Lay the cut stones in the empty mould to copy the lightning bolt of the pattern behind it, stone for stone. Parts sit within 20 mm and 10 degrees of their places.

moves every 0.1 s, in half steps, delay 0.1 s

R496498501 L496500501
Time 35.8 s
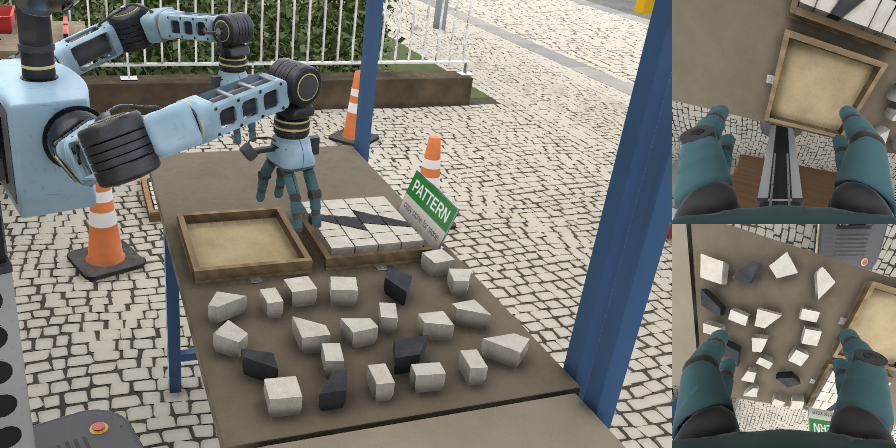C526 R489635543500600500445500584112t519434631i519566631m481566631r481434631e430595496 L451639652500600500554500416112t519566631i519434631m481434631r481566631e387595692

R497500500
Re502494499 Le503496500
Re500486497 Le503490503
Re499476498 L497500500e503484503
R496500501e497470497 Le504480505
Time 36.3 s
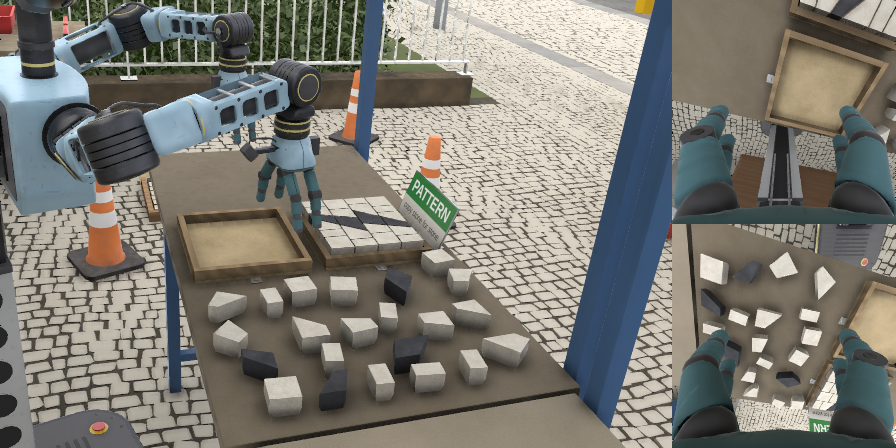C526 R489635543500600500445500584112t519434631i519566631m481566631r481434631e430594496 L451639652500600500554500416112t519566631i519434631m481434631r481566631e387595693

Re497464497 Le502478506
Re497458497 Le504474507
Re499456498 Le504474507
Re500456497 Le504474505
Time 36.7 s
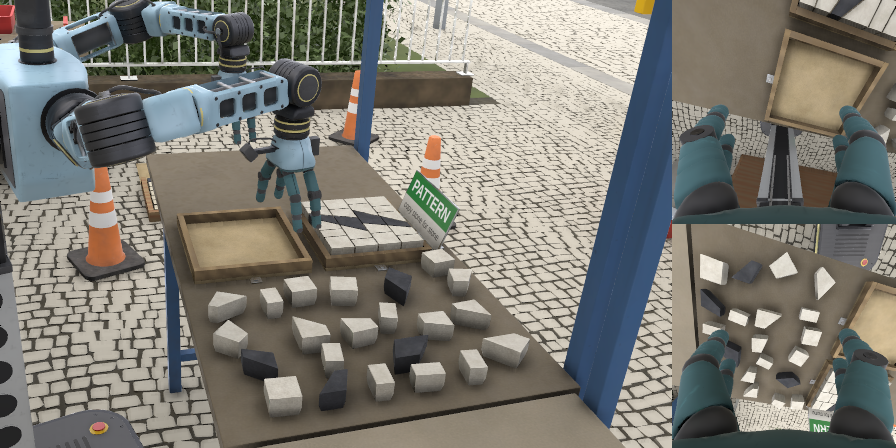C526 R489636543500600500445500584112t519434631i519566631m481566631r481434631e430588495 L451639652500600500554500416112t519566631i519434631m481434631r481566631e387591694

R496498501e502460499 Le504474505
Re502464499 Le503476503
R496496501e503470500 L497498503e503480503
Re503478500 Le503486500
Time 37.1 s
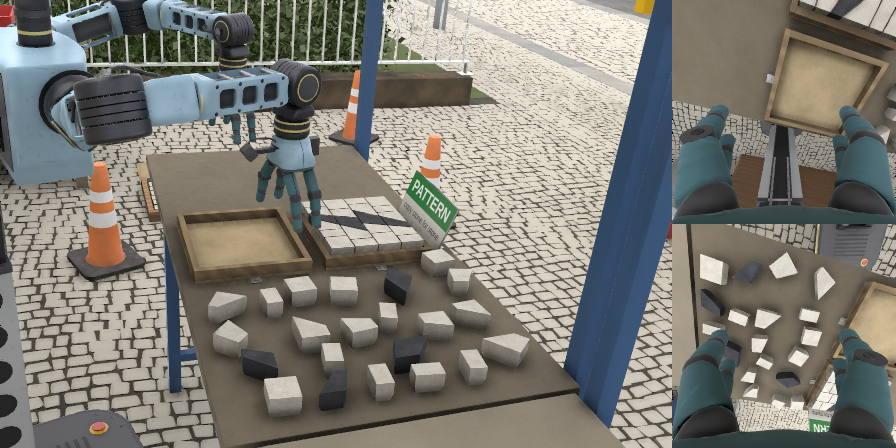C526 R489636543500600500445500584112t519434631i519566631m481566631r481434631e429579495 L451639652500600500554500416112t519566631i519434631m481434631r481566631e388585695

hold
L497498500
hold
hold
B501498502
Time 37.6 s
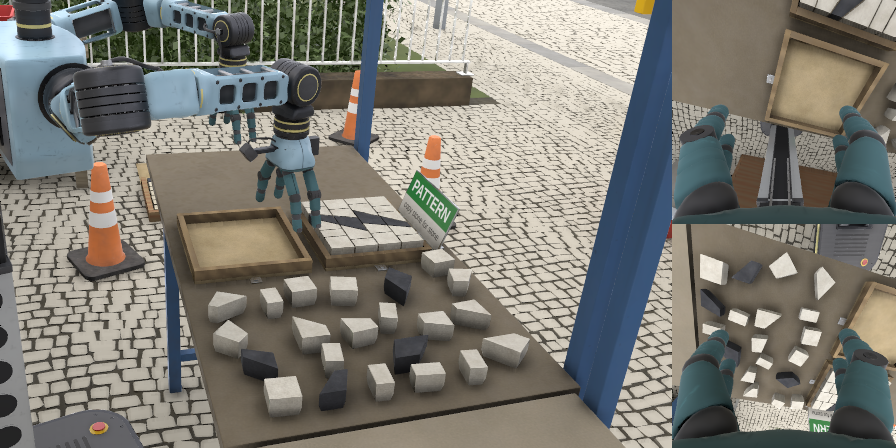C526 R489635543500600500445500584112t519434631i519566631m481566631r481434631e429578495 L452639652500600500554500416112t519566631i519434631m481434631r481566631e388584695

B502490508
B505480517
B508470527
B510461534
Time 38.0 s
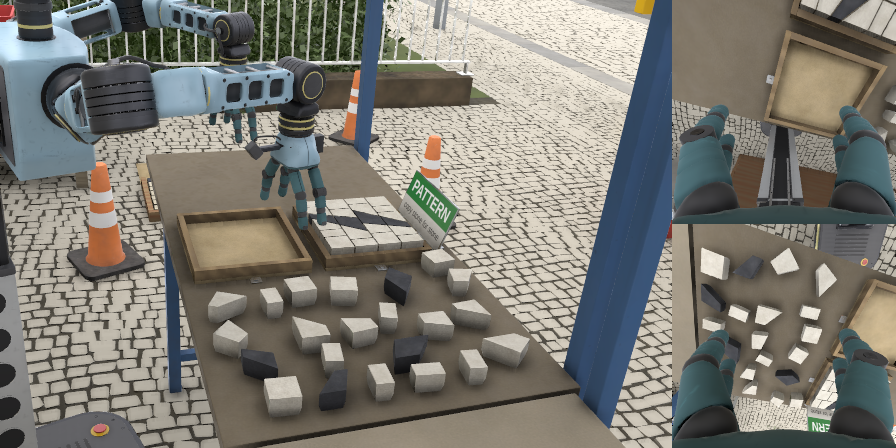C526 R493635544500600500443500582112t519434631i519566631m481566631r481434631e435578494 L452639652500600500557500418112t519566631i519434631m481434631r481566631e389584693

B512454539
B514449543
B515447546
B514447547
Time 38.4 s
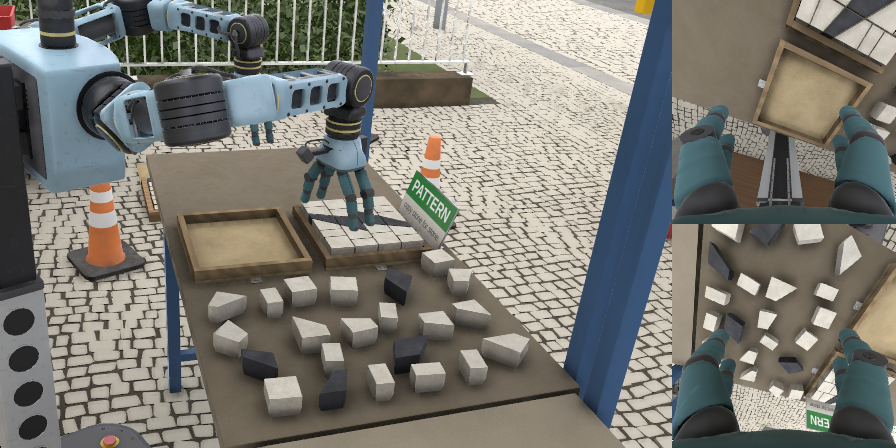C526 R517635547500600500433500574112t519434631i519566631m481566631r481434631e470578491 L462639649500600500567500426112t519566631i519434631m481434631r481566631e393584680

B514449545
B513453541
B511459536
B509467529
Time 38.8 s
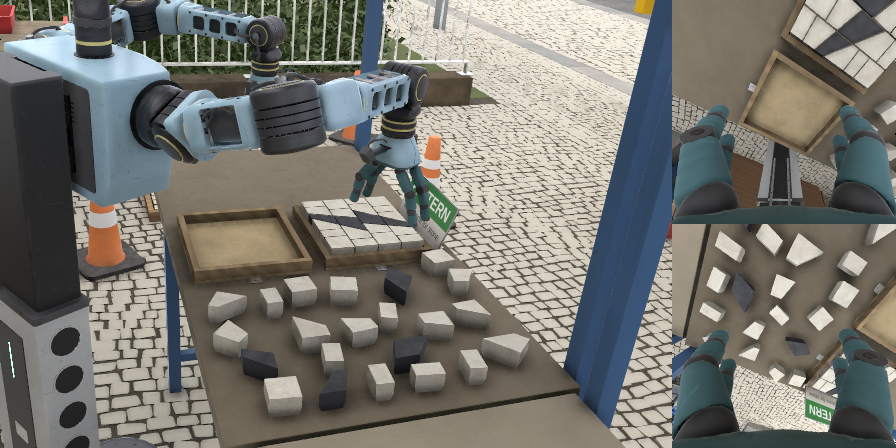C526 R537636554500600500424500565112t519434631i519566631m481566631r481434631e492578491 L470639648500600500575500434112t519566631i519434631m481434631r481566631e397584673

B506476521
B503486512
hold
L492498499
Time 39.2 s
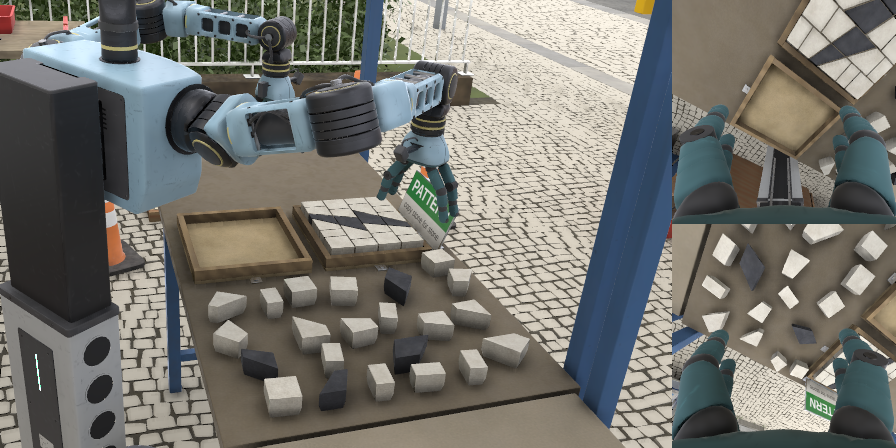C526 R548636559500600500420500560112t519434631i519566631m481566631r481434631e507578493 L475639648500600500580500440112t519566631i519434631m481434631r481566631e400584668

hold
hold
hold
hold
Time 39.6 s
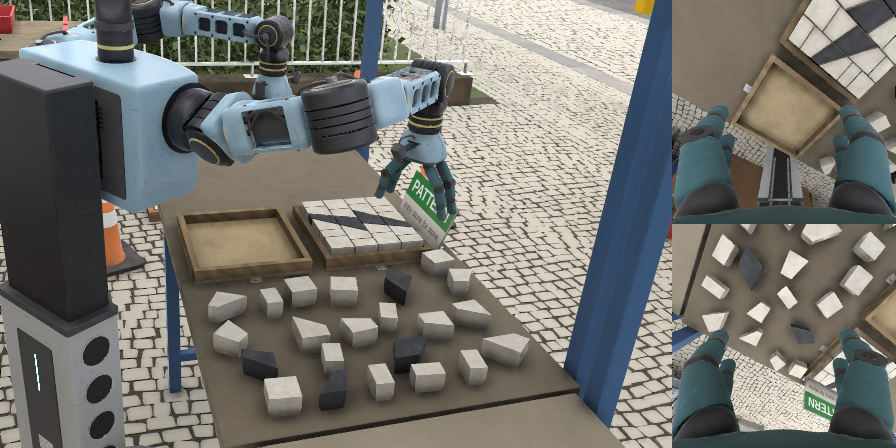C526 R546635559500600500420500560112t519434631i519566631m481566631r481434631e507578493 L474639649500600500580500440112t519566631i519434631m481434631r481566631e400584667

hold
hold
R485530466500484500500t500503500i500497500m500497500r500503500 L453498521
R475562430499466498500t500512500i500488500m500488500r500512500 L413500539
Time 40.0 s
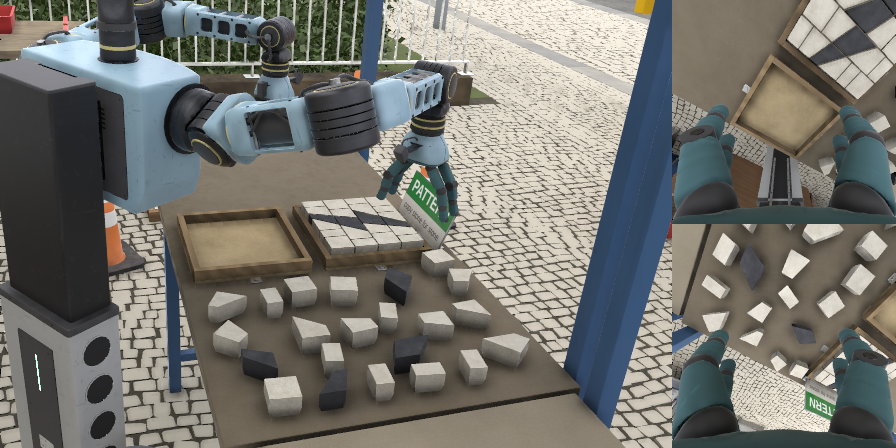C526 R547636558500600500420500560112t519434631i519566631m481566631r481434631e506577492 L474639648500600500580500440112t519566631i519434631m481434631r481566631e398584668

R468584402500456497500t500512500 L383500553
R463588396502452499500t500511500i500489500m500489500r500511500 L371498555
R464590394500452500500t500511499i500490499m500490499r500510499 L371498558500500500500
R468592396498452501500t500511500i500489500m500489500r500511500 L374498558
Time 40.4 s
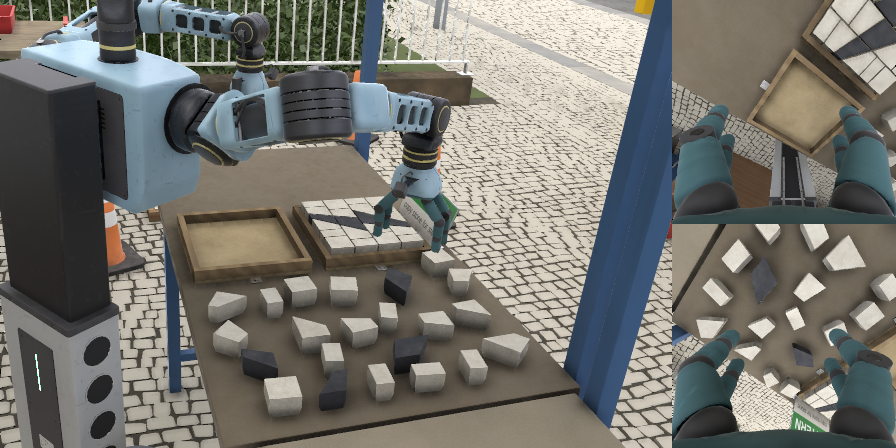C526 R543650542500600501407500537088t519448631i519553632m481553632r481447632e494572486 L455639657501600500580499440112t519566631i519434631m481434631r481566631e377585676

R468592396497452500500t500511500i500489500m500489500r500511500 L375500559
R468592396499452498500t500505500i500488500m500488500r500512500 L374500558e369512499
R466590396499452498500t500505500i500496500m500496500r500504500 L371500558
R466590396499450498500t500504500i500496500m500496500r500504500 L371500558
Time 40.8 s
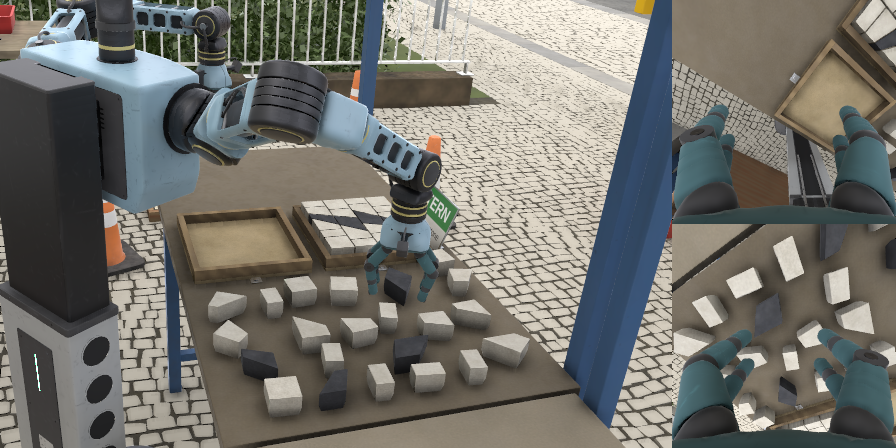C526 R538667524500600501400500509064t519460631i519540631m481540631r481460631e487571482 L433639666501600500580499440112t519566631i519434631m481434631r481566631e354588676

R466590396497450500500t500505500i500494500m500494500r500506500 L371500558
R468586402497454500500t500514498i500478497m500478497r500522497e495520488 L372500559
R477560431497468500500t500505499i500493499m500493499r500507499 L374500558
Rt500497500i500504500m500504500r500496500 L374500558
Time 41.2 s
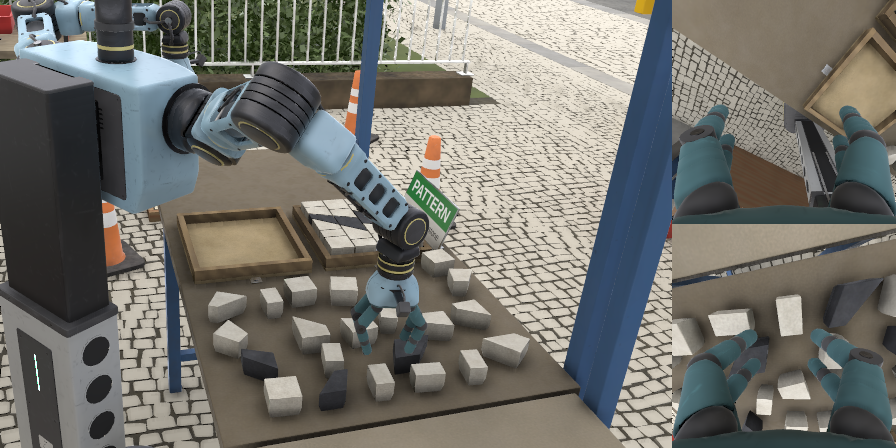C526 R534681508500600501401500483049t519467631i519532631m481532631r481468631e486573481 L414639675501600500580499440112t519566631i519434631m481434631r481566631e337592671

L372500559
R499500498 L372500559
L371500558
L378500554
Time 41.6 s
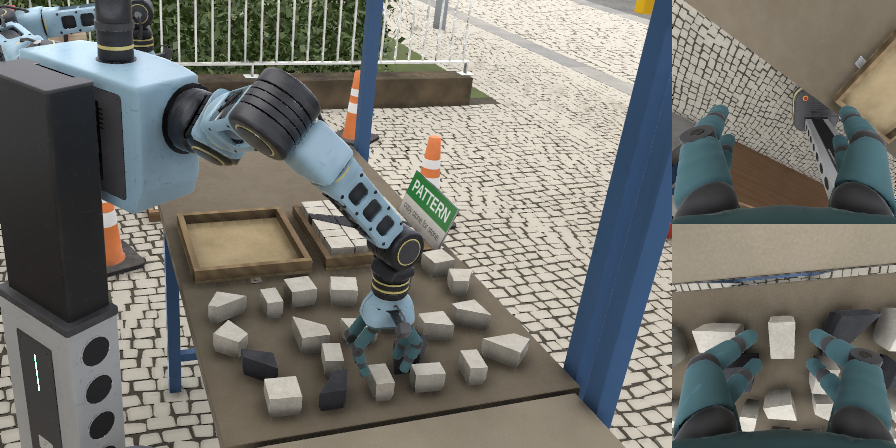C526 R533685504500600500403500476054t519465631i519535631m481535631r481465631e486574480 L392639684501600500580499440112t519566631i519434631m481434631r481566631e320598660

L414500537
hold
L485500507
hold
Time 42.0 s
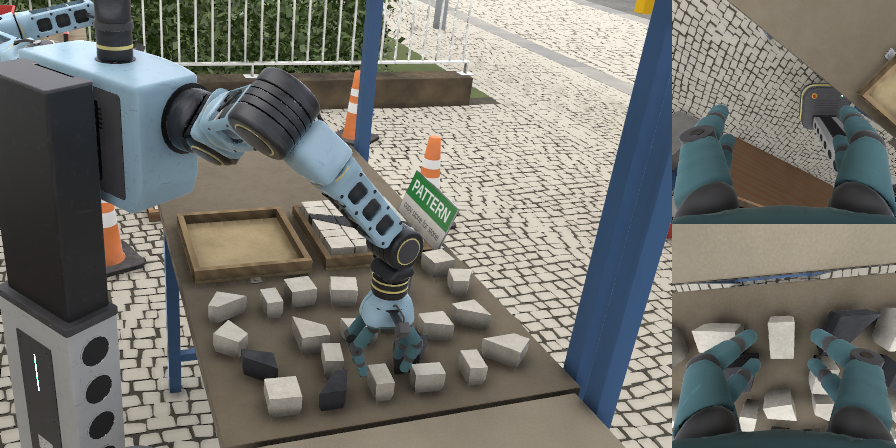C526 R532685504500600500403500476055t519464631i519536631m481536631r481464631e486574480 L376639691501600500580499440112t519566631i519434631m481434631r481566631e312601652

hold
R502524499t500506500i500494500m500494500r500506500 L499498498
R502544499t500512500i500488500m500488500r500512500
R502542499t500512500i500488500m500488500r500512500
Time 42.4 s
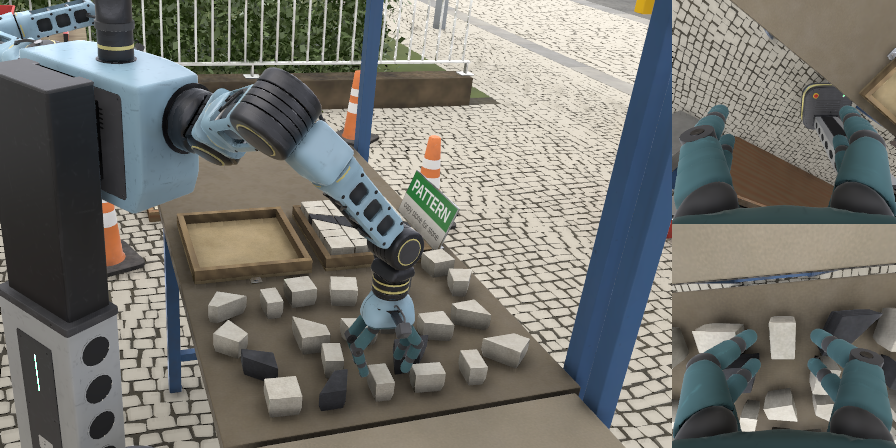C526 R533686504500600500403500476053t519465631i519535631m481535631r481465631e487575480 L376639691500600500580500440112t519566631i519434631m481434631r481566631e312601652

Rt500512500i500488500m500488500r500512500
Rt500502499i500497499m500497499r500503499
Rt500505498i500491497m500491497r500509497
R497500500t500510496i500482494m500483494r500517494
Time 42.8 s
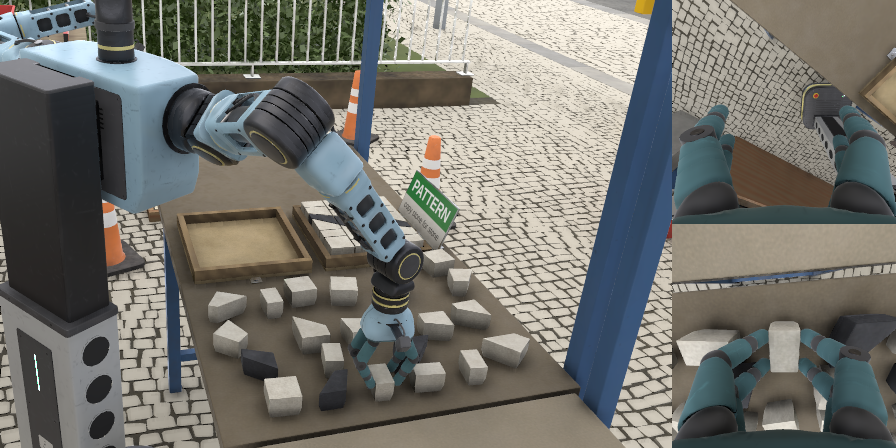C526 R533691504500600500403500476030t519477631i519524631m481523631r481477631e490577481 L376639691500600500580500440112t519566631i519434631m481434631r481566631e312601652

R499498498t500514496i500478492m500478492r500522492
R500486500t500513496
R497470503
R486444514
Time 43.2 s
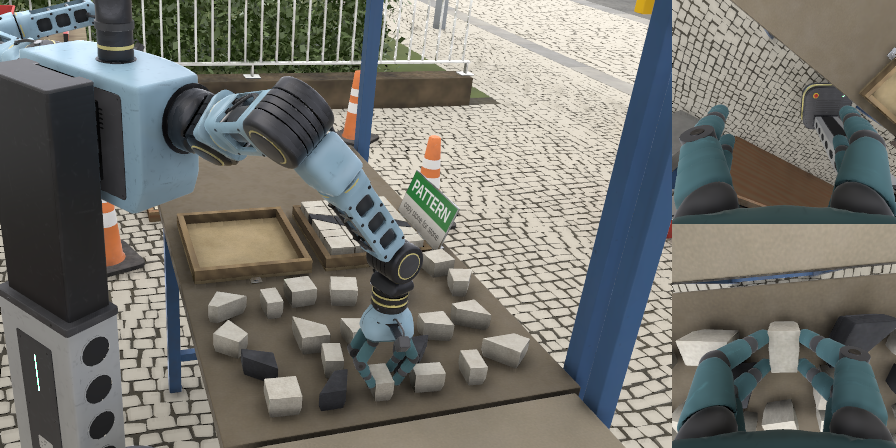C526 R533690504500600500403500476027t519479630i519522630m481522630r481478630e489576481 L376639691500600500580500440112t519566631i519434631m481434631r481566631e312601652

R477424535500496500500
R481430578500482500500e476476502
R492448619501466502500
R501472645501456502500
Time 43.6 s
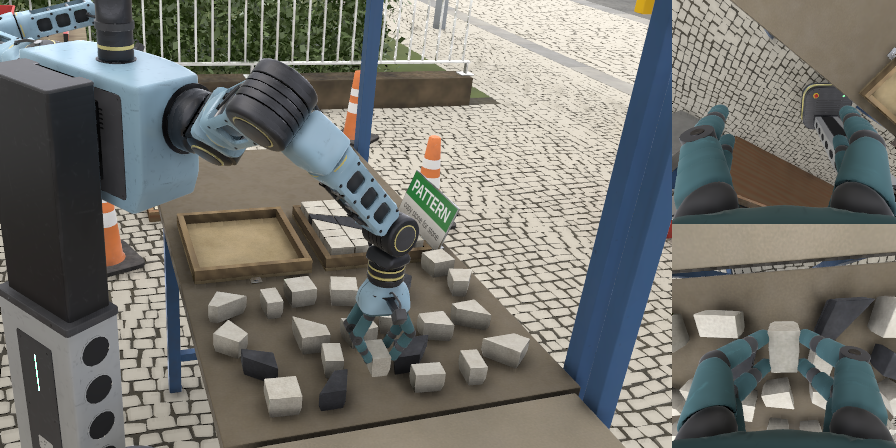C526 R530679512500600499404500470027t519479630i519522630m481522630r481478630e485571481 L376639691500600500580500440112t519566631i519434631m481434631r481566631e312601652

R500488653501452502500
R491498655502452499500
R480500654502450499500
R467500652503452500500
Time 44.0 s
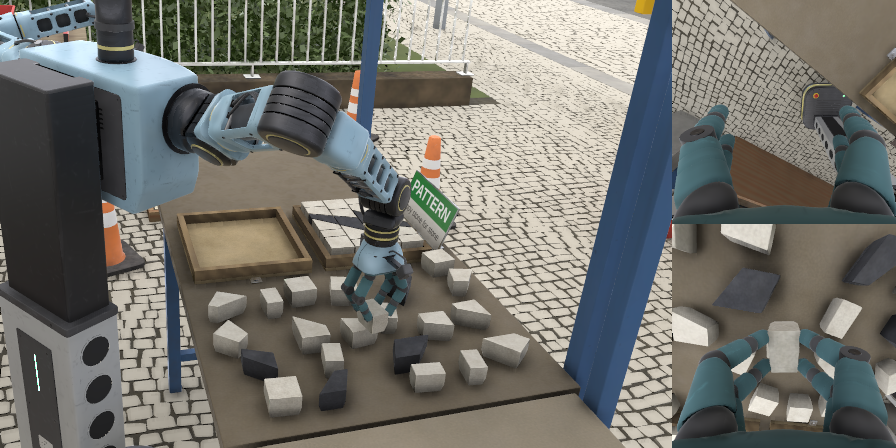C526 R529677539500600499417499445027t519479630i519522630m481522630r481478630e500579486 L376639691500600500580500440112t519566631i519434631m481434631r481566631e313601652

R458498649503452500500
R445498644503452500500
R434498640503450500500
R420498632503450500500
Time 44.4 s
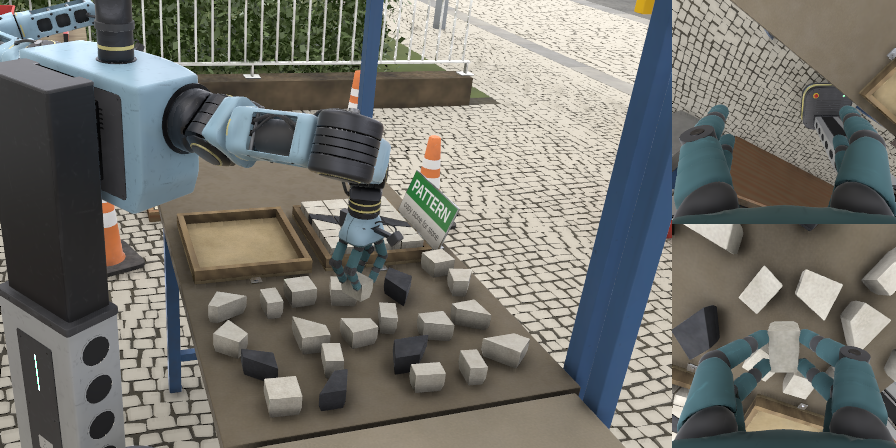C526 R521677565500600499437499422027t519479630i519522630m481522630r481478630e515595497 L376639691500600500580500440112t519566631i519434631m481434631r481566631e312601652

R409498625502452499500
R396498615502452499500e550614614
R384498604503452500500e537604626
R375498593503450500500e523592634
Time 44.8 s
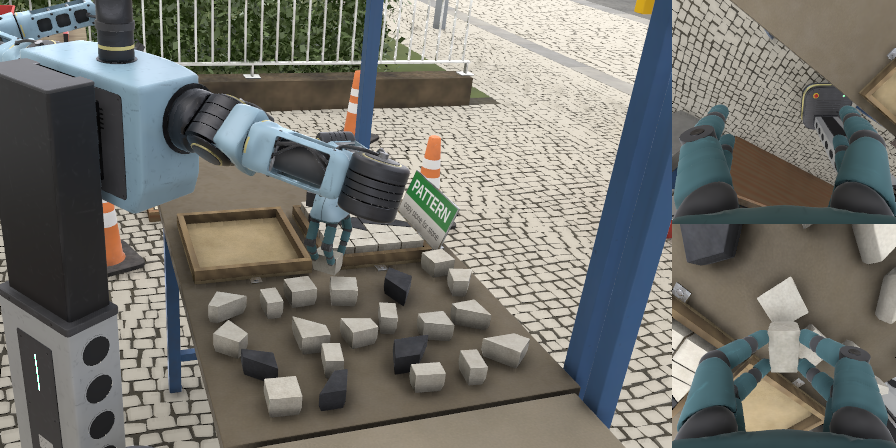C526 R504677586500600499462499407027t519479630i519522630m481522630r481478630e524616516 L376639691500600500580500440112t519566631i519434631m481434631r481566631e312601651

R367498581501450502500
R360498569501452502500
R355498558501452502500
R351498549501452502500
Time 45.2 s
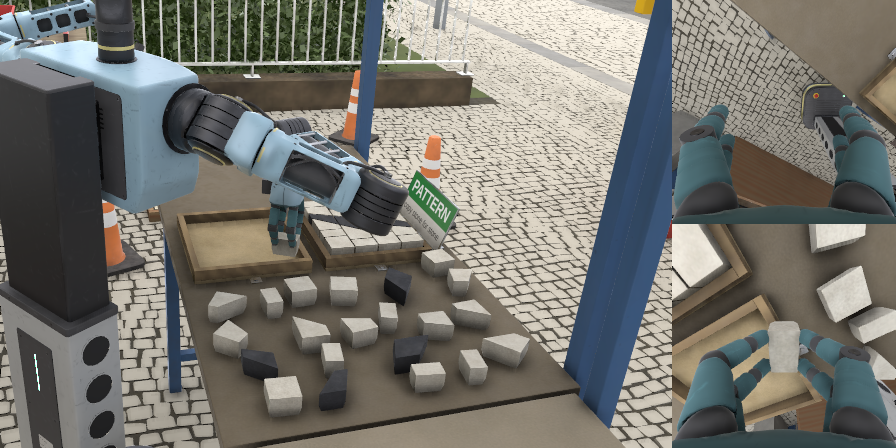C526 R481677600500600499491499400027t519479630i519522630m481522630r481478630e523630541 L376639691500600500580500440112t519566631i519434631m481434631r481566631e312601651

R349498540501450502500e460528650
R346500534501450502500e456500654
R356502523501454502500e450484643
R399502513501468502500e460484598
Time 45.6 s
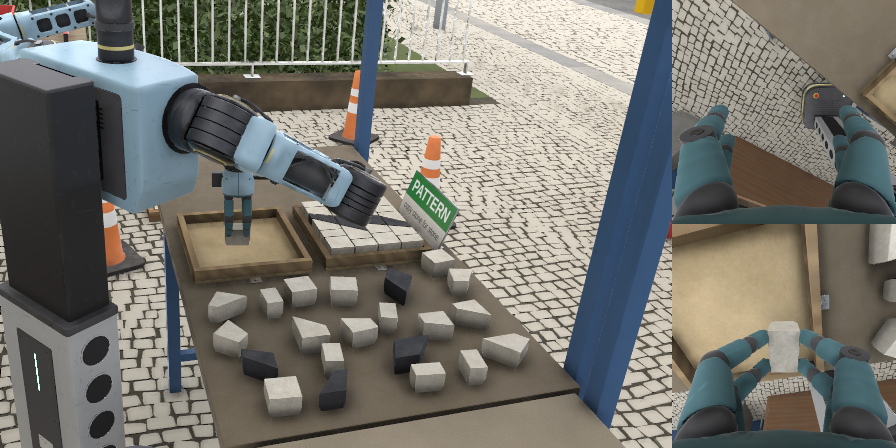C526 R457677606501600500517500402027t519479630i519522630m481522630r481478630e517634561 L376639691500600500580500440112t519566631i519434631m481434631r481566631e312601651

R449500504
hold
hold
R502498496
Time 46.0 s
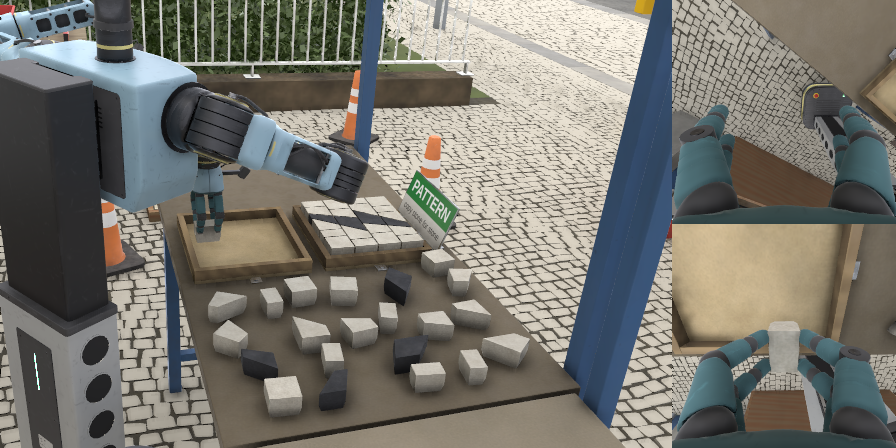C526 R444677608501600500531500405027t519479630i519522630m481522630r481478630e512632573 L375639691500600500580500440112t519566631i519434631m481434631r481566631e312601651

hold
hold
hold
R499498496
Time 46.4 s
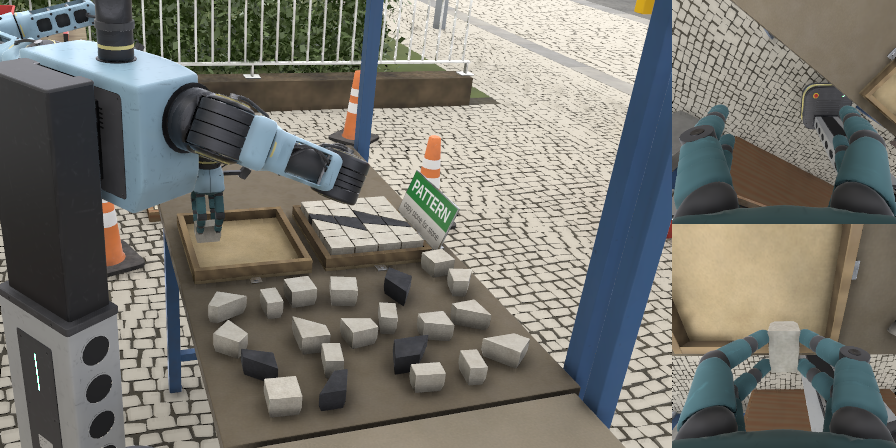C526 R444677608500600500531500405027t519479630i519522630m481522630r481478630e512632573 L376639691500600500580500440112t519566631i519434631m481434631r481566631e312601651

hold
hold
R500498497
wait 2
R500514497
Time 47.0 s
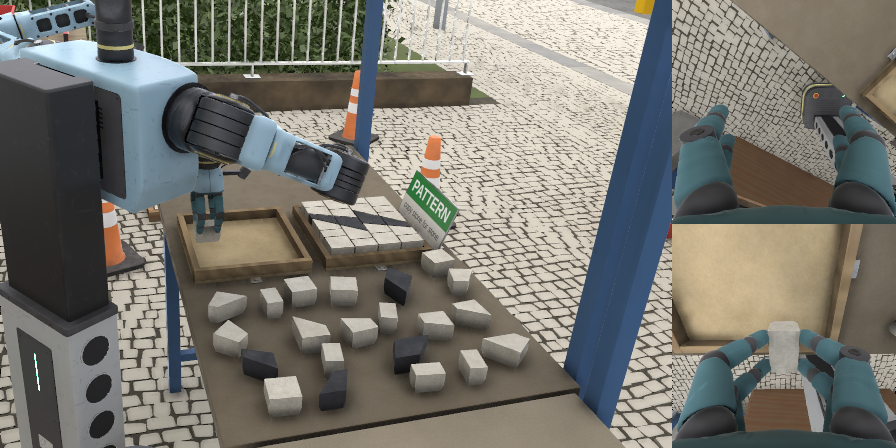C526 R444677607500600500531500405027t519479630i519522630m481522630r481478630e512632573 L376639691500600500580500440112t519566631i519434631m481434631r481566631e312601651

R502530496
R502548496499498498500
R502556496
R500548497
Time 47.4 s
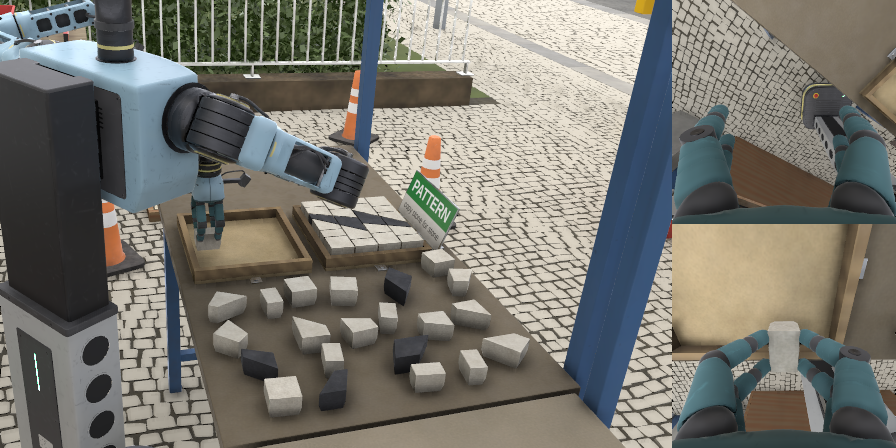C526 R444685607501600499532499405027t519479630i519522630m481522630r481478630e511634572 L376639691500600500580500440112t519566631i519434631m481434631r481566631e312601651

R500532497
R500516497
hold
hold
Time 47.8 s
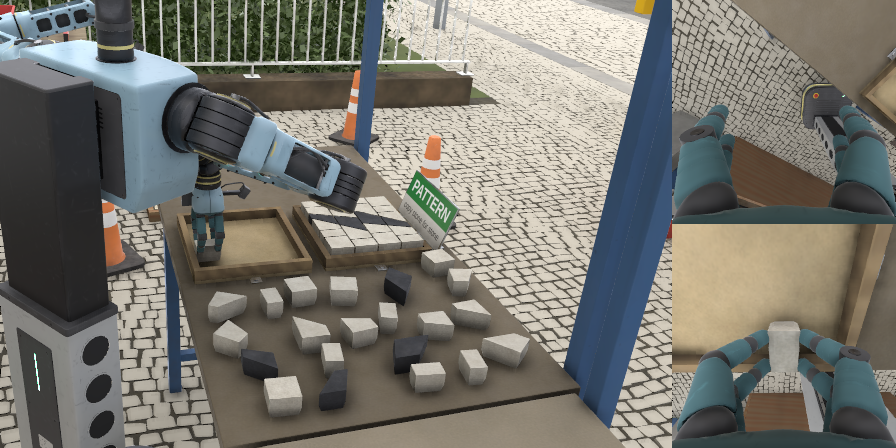C526 R444689607501600499532499405027t519479630i519522630m481522630r481478630e511636571 L376639691500600500580500440112t519566631i519434631m481434631r481566631e312601651

hold
Rt500509498i500484495m500485495r500515495
R500498497501498502500t500503500i500495499m500495499r500505499
Rt500499500i500501500m500501500r500499500
R500494497t500497500i500503500m500503500r500497500
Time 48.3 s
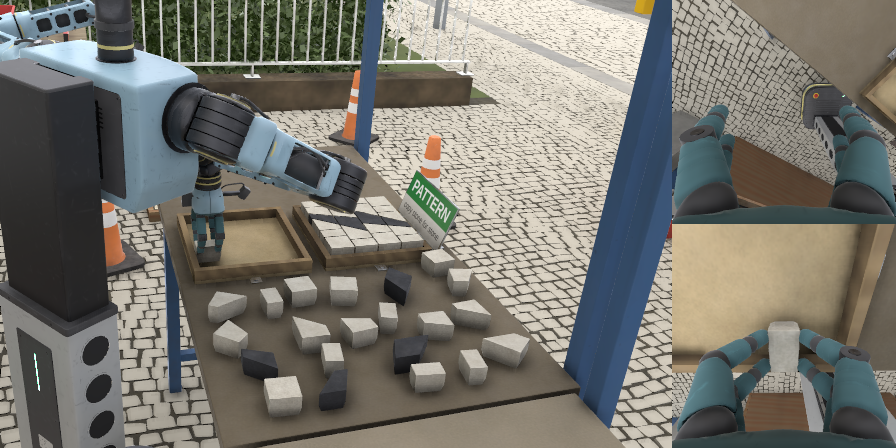C526 R444689607500600500532500405028t519478631i519522631m481522631r481478631e511636571 L376639691500600500580500440112t519566631i519434631m481434631r481566631e312601651

R500470497t500495500i500505500m500505500r500495500
R509448498t500482500i500518500m500518500r500482500
R551454496t500481500i500519500m500519500r500481500
R599474494500502500500t500486500
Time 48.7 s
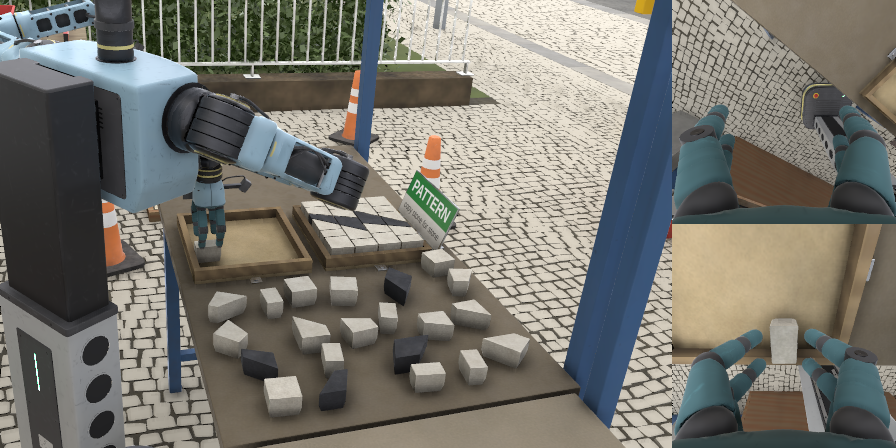C526 R447683607500600500533500405058t519462631i519537631m481536631r481463631e513633570 L375639691500600500580500440112t519566631i519434631m481434631r481566631e312601651

R635492487500504500500
R647498480
R647500467
R645498458
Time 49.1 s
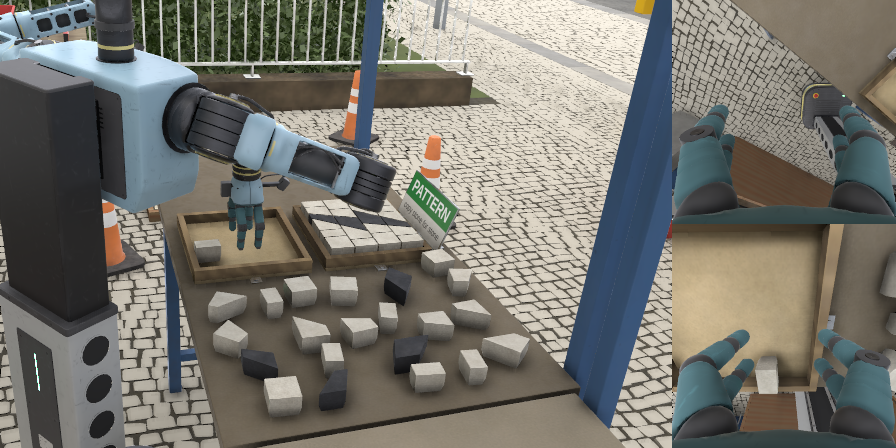C526 R471682605499600500531500405071t519456631i519544631m481543631r481457631e525625550 L376639691500600500580500440112t519566631i519434631m481434631r481566631e312601651

R639498445
R633498434500502497500
R625500419
R617500406
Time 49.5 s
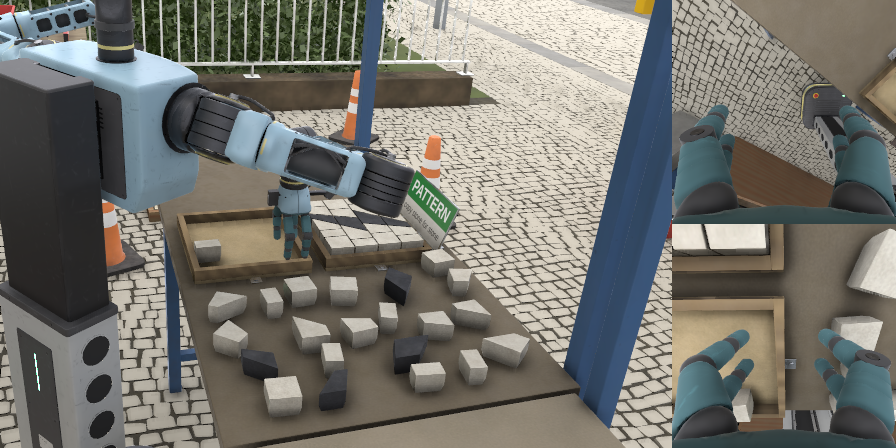C526 R495682596500600500530501405071t519456631i519544631m481543631r481456631e527616527 L376639691500600500580500440112t519566631i519434631m481434631r481566631e312601651

R607500393499502498500
R595500382
R583498374
R570498369
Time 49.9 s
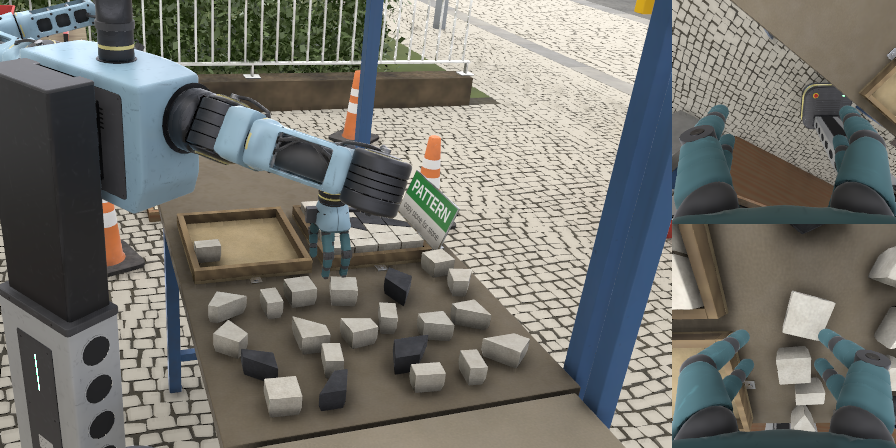C526 R511682579500600500530500405071t519456631i519544631m481544631r481456631e523607509 L376639691500600500580500440112t519566631i519434631m481434631r481566631e312601651

R558504363499502498500
R549512358e414436412
R538522354500502500500
R527526361500502500500
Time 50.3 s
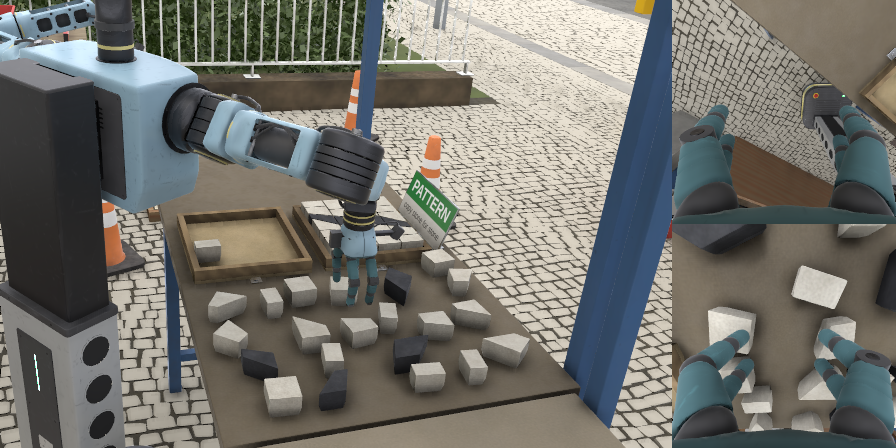C526 R523684553500600501529501404071t519456631i519544631m481544631r481456631e506592487 L376639691500600500580500440112t519566631i519434631m481434631r481566631e312601652

R516520401 L499500498
R506508448
R502502483
hold
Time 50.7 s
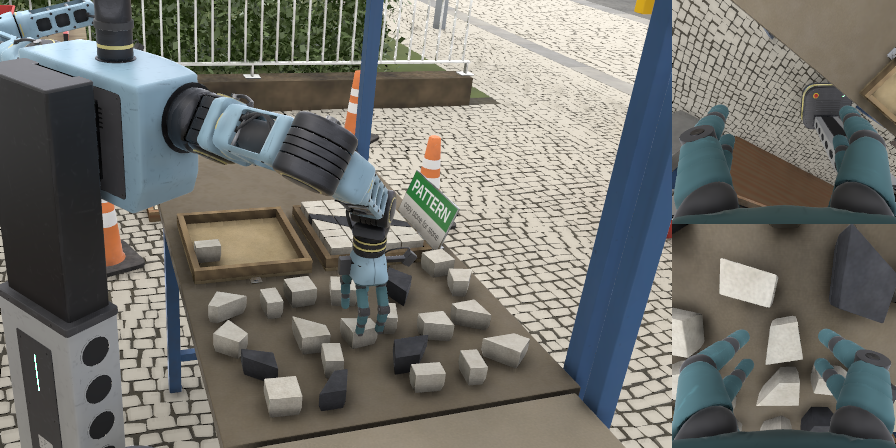C526 R526686540500600501528501404071t519456631i519544631m481544631r481456631e500588483 L376639691500600500580500440112t519566631i519434631m481434631r481566631e312601652

hold
R500520500t500506500i500494500m500493500r500507500
R500536500t500513500i500488500m500487500r500513500
R500534500t500512500i500488500
